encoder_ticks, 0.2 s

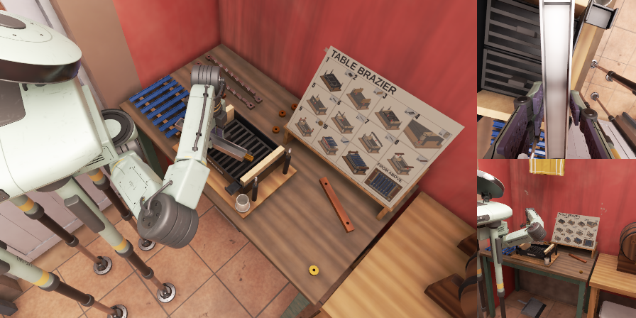R joints 87 111 -59 137 127 -94 115, 494 -44 185, 0 0 -100, -85 -53 0, 33. Torso joints 619. Base. Camera 281 -621 1022, 25 48 -84, 89 -46 0
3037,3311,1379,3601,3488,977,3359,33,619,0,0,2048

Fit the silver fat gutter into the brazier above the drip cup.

3112,3295,1377,3633,3480,984,3416,24,619,0,0,2048
